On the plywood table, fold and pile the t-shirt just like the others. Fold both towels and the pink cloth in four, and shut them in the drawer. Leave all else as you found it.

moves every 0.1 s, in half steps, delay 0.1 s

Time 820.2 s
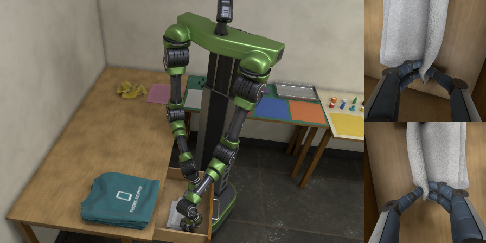C541 R529872490480592468403485518006t500489643i512513646m488511645e503784587 L525872452478596517597524492003t500508642i512487645m488489645e569779505

R492500502498500500500t500501500i500498499m500501500 L492500502498500500500t500503501i500501499m500499500
R494498501498500498500t500491502i500506500m500508501 L494498501t500512503i500493501m500492501
R492498502t500491502i500506500m500507501 L494498501500500498500t500512503m500493501
R494498501499498496500t500488502i500509501m500510502 L494496501t500514503i500490501m500490501
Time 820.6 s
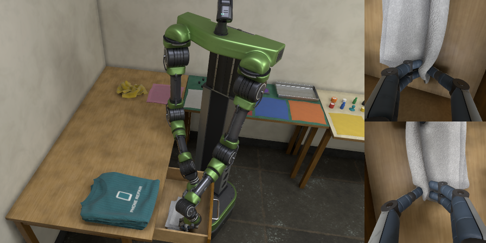C541 R528872490480592467403485518011t500486644i512515646m488514645e503784588 L523872451478596516597524492011t500513643i512486646m488485646e569779505

R494498501t500490501i500506500m500509501 L495496503500500498500t500508502i500494501m500494501
R494496501499498496500t500492500i500505500m500510501 L495496503500500498500t500505500i500495500m500495500
Rt500497500i500504500m500509500 Lt500503500i500496500m500496500
R495496503499500496500t500499500i500504500m500508500 L494496501500500498500i500496500
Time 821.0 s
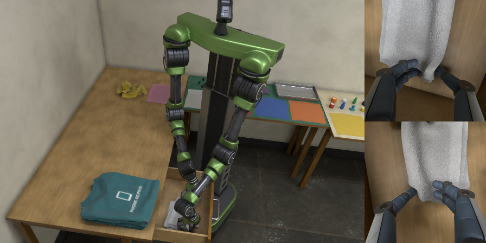C541 R527872490481592467402487517033t500473646i512523646m488524647e502784589 L522872451479596516597523491032t500525646i512477647m488477647e568779504

R495498503t500498500i500505500m500503500 L494496501t500503500i500496500m500496500
R495498503499498496500m500499500 L494496501500500498500t500503500i500496500
R495498503t500496500i500504500m500501500 L494496501t500503500m500497500
R495498503499498496500m500501500 L494496501500502498500t500503500i500497500m500496500
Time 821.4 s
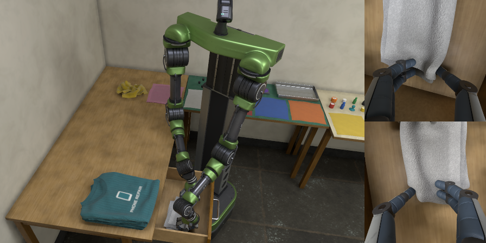C541 R526872490484593466402489516041t500471646i512529646m488530647e502784590 L521872451480597516597522491040t500529646i512472647m488472647e567779504

L496494503m500497500
R502494502 L502492502i500498500
R510488500 L511488502500500498500
R516480499 L518482500
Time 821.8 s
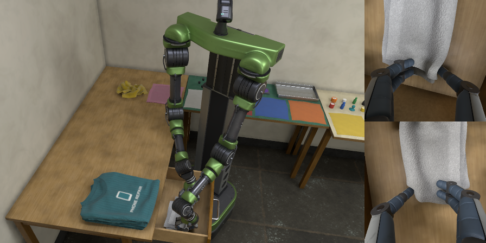C541 R526871490485593466402490516045t500468646i512531646m488530647e502784590 L521871451481597516597521491045t500532646i512469647m488469647e567779504

R520474498 L520478500
R515470501500500502500 L516472499500500502500
R511466502503502504500 L510468500503500504500
R506462507503502505500 L506464501505498505500
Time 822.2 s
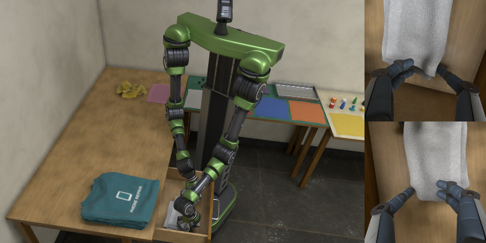C541 R528867490485593466402490516045t500468646i512531646m488531647e502784591 L524868451481597516597521491046t500532646i512469647m488469647e570780506

R504460509503502505500 L502460502505498505500
R501458516505502505500 L500460502506498507500
R502458520505502505500 L501458504506498507500
R503458524506502507500 L501456504506500507500
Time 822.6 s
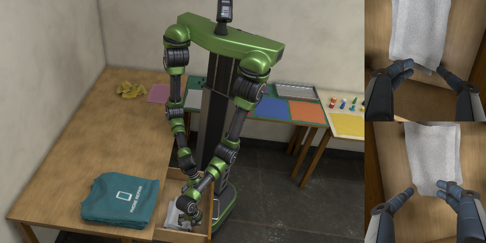C541 R529861491482593468402487517045t500468646i512531646m488531647e502784593 L524861451477596519597524492046t500532646i512469647m488469647e572780507

R503458526504502507500 L501456504506500507500
R503460526504502507500 L499458504506500507500
R501462526503502505500 L499462504505498505500
R501468524503502505500 L499466504505498505500
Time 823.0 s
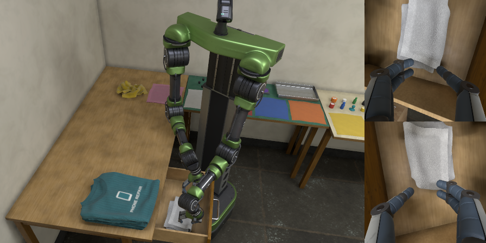C541 R529854495478593471403482517045t500468646i512531646m488531647e501784597 L524855452474594522596528494046t500532646i512469647m488469647e573781508

R500472520503502504500 L501470504
R501482514
hold
hold
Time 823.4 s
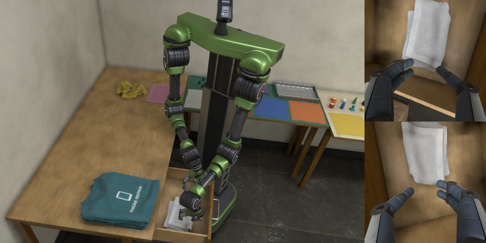C541 R529850498476593472404480518045t500468646i512531646m488531647e500784599 L524850452472593523595530495046t500532646i512469647m488469647e574781509

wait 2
R500494502 L498492502
R500482502e500482498 L498480502e498482498
R500466502e500466498 L500466502e498466498
R500456500e500454498 L500456502e500454498
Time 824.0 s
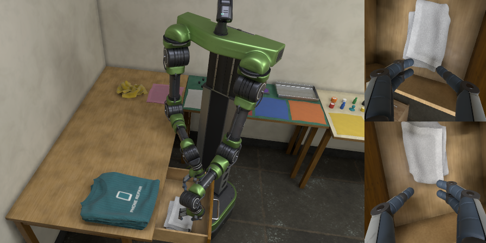C541 R529849498476593473404480518045t500468646i512531646m488531647e500782599 L524849452472593523595530495046t500532646i512469647m488469647e574779509

R500460502e500460498 L500462502e500458498
L500474502
hold
hold
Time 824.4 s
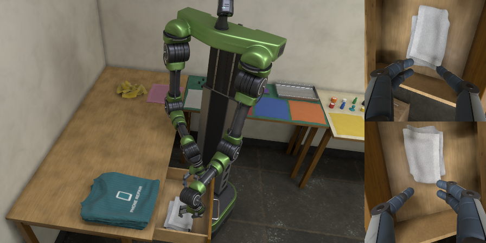C541 R529843498476593472404480518045t500468646i512531646m488531647e500777599 L524843452472593523595530495046t500532646i512469647m488469647e574774509

L500498500
hold
hold
R500496498 L500496500
R494480481496504499500 L495480495495500503500
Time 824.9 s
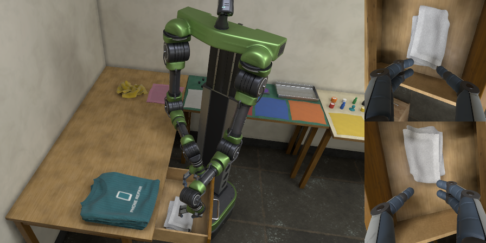C541 R529843498476593473404480518045t500468646i512531646m488531647e500777599 L524843452472593523595530495046t500532646i512469647m488469647e574774509

R488462462489506498500 L489464486491498506500
R481450445487510497500 L487454478487498509500
R477446435485510497500 L488452472486496511500
R472448432487512497500 L490454469488496511500
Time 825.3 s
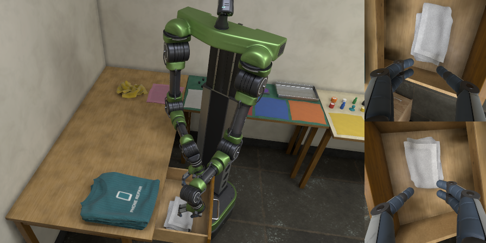C541 R527837491476592468404483523045t500468646i512531646m488531647e501777596 L522837449468593518594534494046t500532646i512469647m488469647e574774509

R470450433487512497500 L490456469487496509500
R467452437487512498500 L492456469487498509500
R463450438487512498500 L492456471487498509500
R460452443487512498500 L494458473487498509500
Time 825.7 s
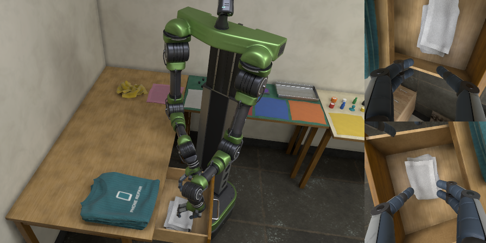C541 R521829480475590464406486530045t500468646i512531646m488531647e502777590 L520830443463592511592538493046t500532646i512469647m488469647e575774509

R456450442488512500500 L494458473489496508500
R449450441485506505500 L494458469487488509500
R441446439482500514500 L490458463486482511500
R434444438482494520500 L490458459482476512500
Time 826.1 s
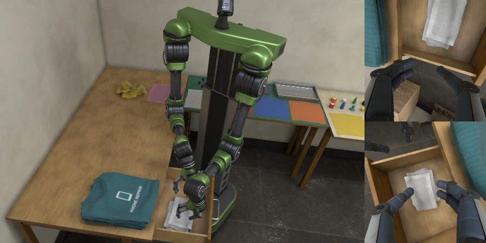C541 R515822471473587459407488535045t500468646i512531646m488531647e502777586 L519824439459591504591541494046t500532646i512469647m488469647e575774509

R430442439480490524500 L489458457482472514500
R429442441481490526500 L489456457482470514500
R428442445481488526500 L492456459485470515500
R426440448481488528500 L492454459485470515500
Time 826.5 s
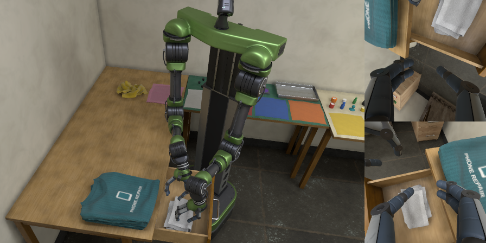C541 R502811459463577448408478532045t500468646i512531646m488531647e502776580 L517817430452587487587549505046t500532646i512469647m488469647e575774508

R425440452482488530500 L494454458485468515500
R425438454484490532500 L496454460485468515500
R426438456484488532500 L498454460485468515500
R427438460486488533500 L500454461487468517500
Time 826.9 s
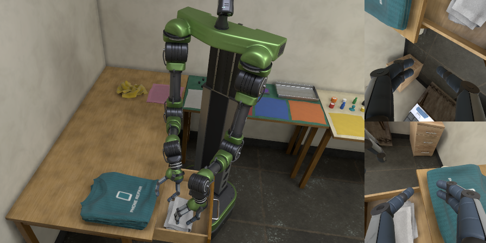C541 R489801451455565438411466529045t500468646i512531646m488531647e500775576 L516809423449581471581557516046t500532646i512469647m488469647e575774508

R427438462486488533500 L501454463487466517500
R428440466489488535500 L503454463487466517500
R430438469489486535500 L505454464487466519500
R431440471491486537500 L507454466489466518500
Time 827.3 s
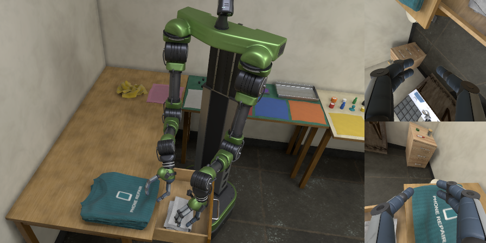C541 R477791444449551431417451525045t500468646i512531646m488531647e499774571 L516802416448573456571566526046t500532646i512469647m488469647e576774507

R434440475491486537500 L508456468489466518500
R436442476491486538500 L510456469491466518500
R438442478493486538500 L510456469492466520500
R443444481496484540500 L512458471492464520500
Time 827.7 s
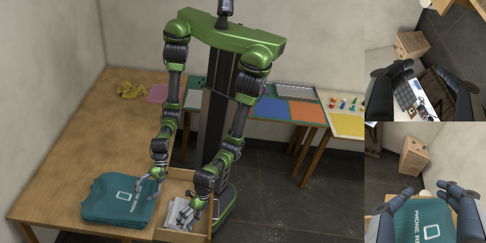C541 R468783440446538425425437522045t500468646i512531646m488531647e497773569 L518796411450566444560573534046t500532646i512469647m488469647e576774507

R445444482496484540500 L512458471492464520500
R450448484498484539500 L513460475494464520500
R452450485500484539500 L516460476494464522500
R456452486500482541500 L518462478494464522500
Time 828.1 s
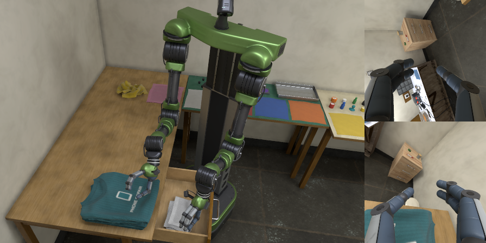C541 R458773436447524419441421516045t500468646i512531646m488531647e494772565 L520788405456558431541581542046t500532646i512469647m488469647e576774506

R461454488502482540500 L518464478494466522500
R465456489502482540500 L518466480496466521500
R469458490504482540500 L519466482498466523500
R474462491506480540500 L519468484498464523500
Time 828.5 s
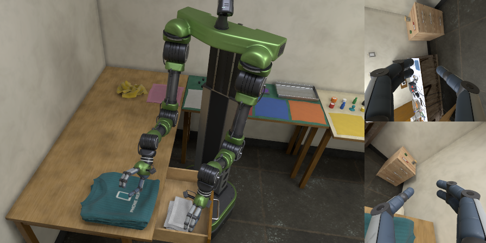C541 R453767434450514414456411510045t500468646i512531646m488531647e493771564 L523783401463552423525585546046t500532646i512469647m488469647e576774506

R476464491506480542500 L520470486498464523500
R480468492508480541500 L520472488498464523500
R484472491508480541500 L520474490500466522500
R488476492510478539500 L521476492501466524500
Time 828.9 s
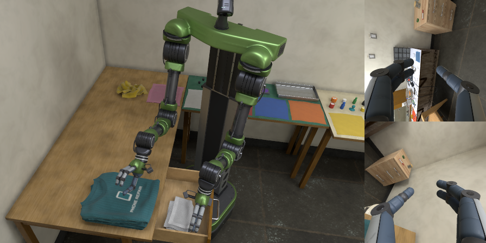C541 R449761432459507409480402502045t500468646i512531646m488531647e491770561 L527778398474547416501587548046t500532646i512469647m488469647e577774506

R493478493510480537500 L519480492502468522500
R495484497508484527500 L515486495501476516500
R498492498505492515500
hold
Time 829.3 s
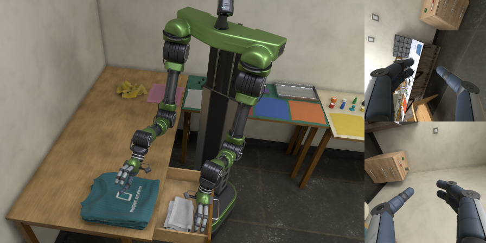C541 R448758431467505406497400496045t500468646i512531646m488531647e490769560 L529776397482546413486586548046t500532646i512469647m488469647e577774506

R500498502
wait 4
R501498504
hold
hold
R502494500505492513500 L506492501502490508500
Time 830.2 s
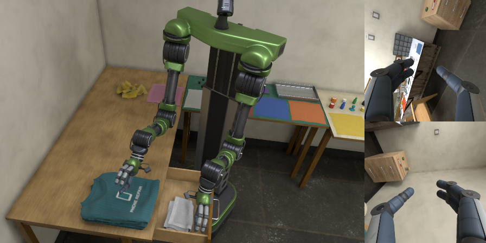C541 R448758431467505406498400495045t500468646i512531646m488531647e490769559 L530776397483546413485586548046t500532646i512469647m488469647e577774506

R502492498509484525500 L512488500503478516500
R503490495513478534500 L516486499504470522500
R505492495514476538500 L518488498505468524500
R509494494516476538500 L516490501505468525500
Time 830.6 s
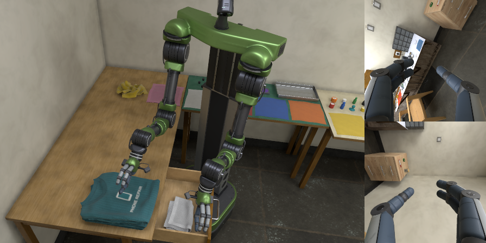C541 R449757430476507403514401490045t500468646i512531646m488531647e489769558 L532774396490546412471583547046t500532646i512469647m488469647e577774506

R511496496516474538500 L517492503507466525500
R513500495518474537500 L515494505507466525500
R516504497518474539500 L515496505509468525500
R520508498518474537500 L513496505509468525500
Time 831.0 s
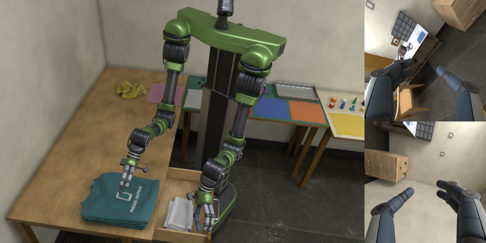C541 R451757428488512401536408484045t500468646i512531646m488531647e488768557 L535774396500549413451576543046t500532646i512469647m488469647e577774506

R522510500520472537500 L512498508509468525500
R524512499520472537500 L510500508511468524500
R525514501522472536500 L508504511511470524500
R527516503522472536500 L508504511511470524500
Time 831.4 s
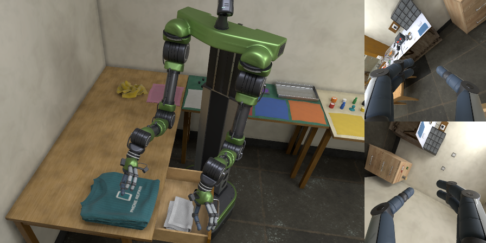C541 R455759428500522402557420482045t500468646i512531646m488531647e488767555 L536774397508555417434565537046t500532646i512469647m488469647e577774505

R529518504521472534500 L507506513511470524500
R531522504521470534500 L505508515513470524500
R530524506523470534500 L503510516515472523500
R530526508523470534500 L501510516515472525500
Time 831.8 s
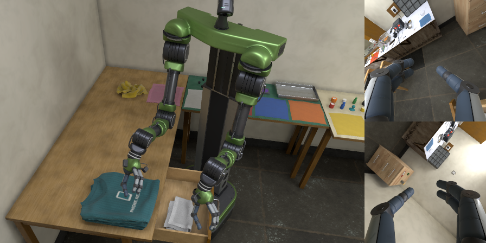C541 R460763428510535407574435484045t500468646i512531646m488531647e489767554 L538776399513562423420553529046t500532646i512469647m488469647e577774505

R531526510523470534500 L499510516515472525500
R531528512523470532500 L498510519515472523500
R533526512525470532500 L496512519515472523500
R531528514525470532500 L496512521517474523500
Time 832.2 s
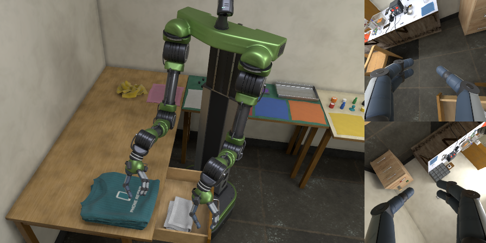C541 R465768430517549415587452490045t500468646i512531646m488531647e490766553 L537778402516571431410539520046t500532646i512469647m488469647e577774505

R532528516525470532500 L494514522517474523500
R530528518525468532500 L492514522517474523500
R530528518524468530500 L490514522517474521500
R528528519524468530500 L488514523518474521500
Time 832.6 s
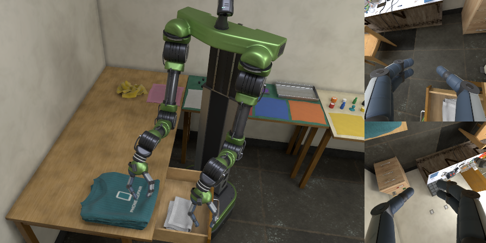C541 R470773432521564426595469500045t500468646i512531646m488531647e492766552 L536781405516579441404526509046t500532646i512469647m488469647e577774505

R529528521524470530500 L488514523518476521500
R529528523524470528500 L486514523518476521500
R527528523524470528500 L486514523518476521500
R525526523524470528500 L485514526520476520500
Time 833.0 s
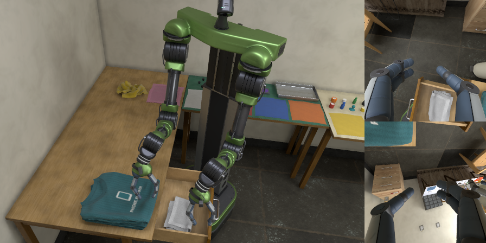C541 R475779436521577440598483514045t500468646i512531646m488531647e493765551 L534784409514586451401514497046t500532646i512469647m488469647e577774505

R524526526524470528500 L483514526520476520500
R522524526524470528500 L483514526520478520500
R522524526524470528500 L483514526520478518500
R522524526524470526500 L483512526520478518500
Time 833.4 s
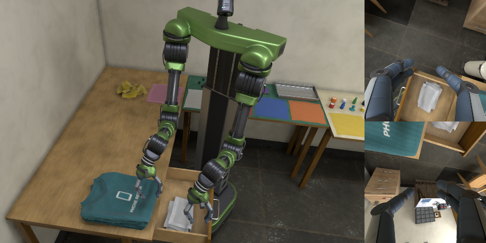C541 R479783440517587454596496529045t500468646i512531646m488531647e495765550 L531786413509593463401504486046t500532646i512469647m488469647e577774505

R520522527526470525500 L481512526520478518500
R518522527526470525500 L480512524520480518500
R516520527524472526500 L480512524520480516500
R516518527523472524500 L480512524520480516500
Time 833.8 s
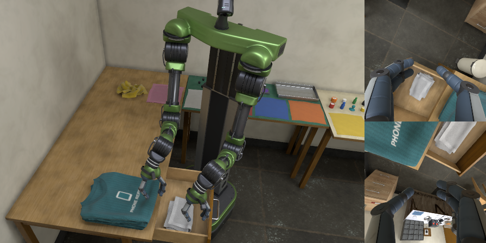C541 R481787444511595470590504544045t500468646i512531646m488531647e497765550 L528789417503597475404497474046t500532646i512469647m488469647e577774505

R514518528523472524500 L478510525522480516500
R513516526523472522500 L478510525522480516500
R511518526523474522500 L478512525521482514500
R511518526523474522500 L478514525521482514500
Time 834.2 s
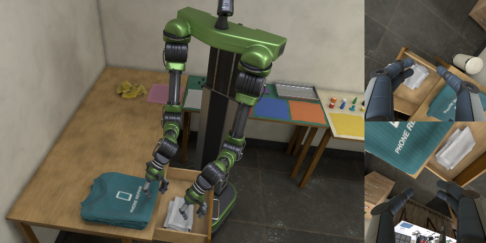C541 R483790448502599483581509558045t500468646i512531646m488531647e499765550 L525791421497599487408492463046t500532646i512469647m488469647e577774505

R509518527522476520500 L480514524521484512500
R506514519517482515500 L487510519516488509500
L492506512
R501502506
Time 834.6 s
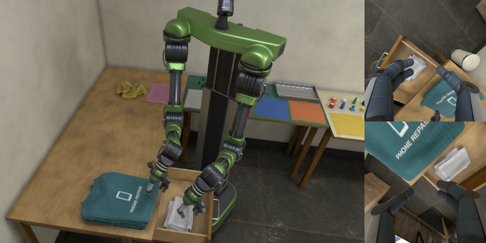C541 R485793451494600493573509568045t500468646i512531646m488531647e501765550 L522793424492600496411491455046t500532646i512469647m488469647e577774505

hold
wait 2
B500500499
B500499495
B501499489
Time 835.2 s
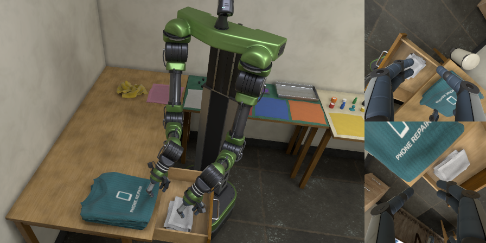C541 R484793452493600494573509568045t500468646i512531646m488531647e501765550 L522793424492600496411491455046t500532646i512469647m488469647e576774505

B502498482
B502497476
B502497471
B503497465
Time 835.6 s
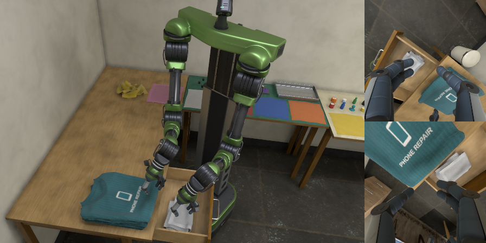C541 R476793456493600494576509564045t500468646i512531646m488531647e498765554 L512793426492600497409491460046t500532646i512469647m488469647e570774504

B504496459
B504495454
B504494449
B504494444
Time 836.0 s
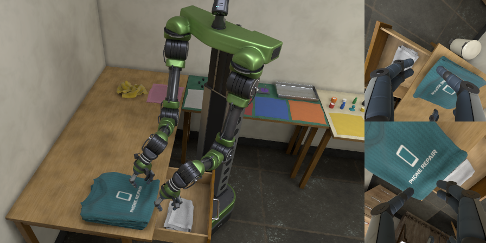C541 R462793465492600495583509555045t500468646i512531646m488531647e494765559 L494793432491600498405491470046t500532646i512469647m488469647e562774503

B505493439
B505493435
B506492431
B506492427
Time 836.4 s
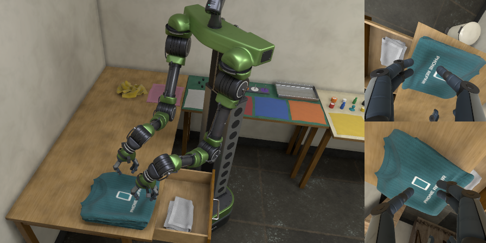C541 R437793486492600496592509538045t500468646i512531646m488531647e487765574 L462793447491600500401491489046t500532646i512469647m488469647e540774504

B506492424
B506492421
B506491418
B506491416
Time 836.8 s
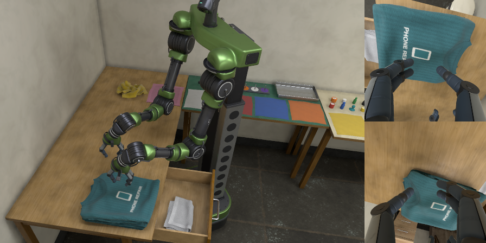C541 R418793511491600498598509519045t500468646i512531646m488531647e484765586 L435793468491600501401491509046t500532646i512469647m488469647e525774508

B506490414
B507490413
B507490412
B507491411
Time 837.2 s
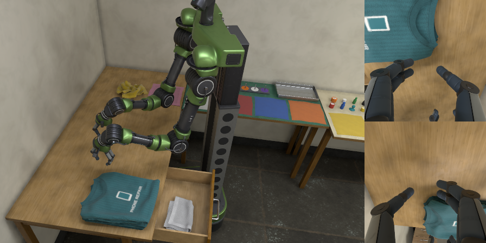C541 R400793554491600501599509491045t500468646i512531646m488531647e485765609 L404793508492600504407491536046t500532646i512469647m488469647e499774522

B507491411
B507490411
B507490412
B506490413
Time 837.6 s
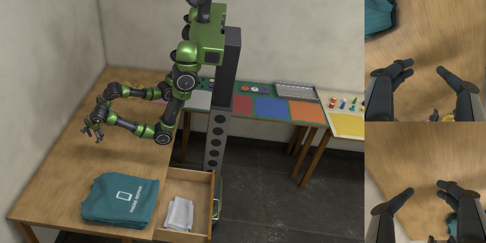C541 R394793595491600503593509466045t500468646i512531646m488531647e490765627 L386793550493600506420491559046t500532646i512469647m488469647e482774540

B506491415
B506491417
B507491420
B506491422
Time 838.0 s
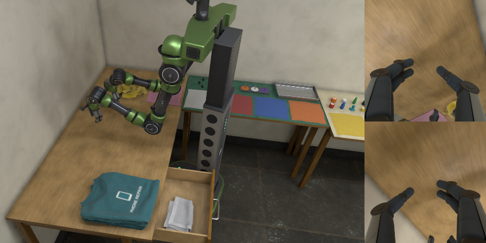C541 R399793635492600505582509444045t500468646i512531646m488531647e500765642 L380793593495600507437491577046t500532646i512469647m488469647e470774559

B506492425
B505493428
B505493433
B505493437
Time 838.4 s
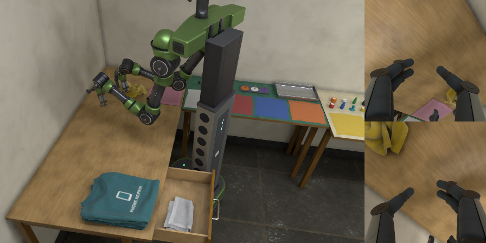C541 R411793669494600506568509427045t500468646i512531646m488531647e510765653 L383793631496600508455491589046t500532646i512469647m488469647e464774578

B505494441
B505494446
B504495451
B503495456
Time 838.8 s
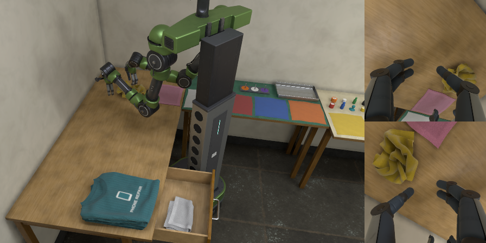C541 R425793692495600507555509417045t500468646i512531646m488531647e520765660 L391793660498600508470491595046t500532646i512469647m488469647e462774593

B503496461
B503496467
B502497473
B501498479
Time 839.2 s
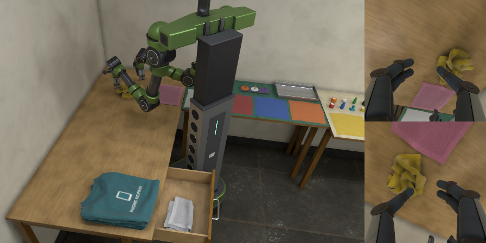C541 R435793704495600508546509412045t500468646i512531646m488531647e525765662 L399793676499600509480491598046t500532646i512469647m488469647e462774601

B501499485
B501499491
hold
hold
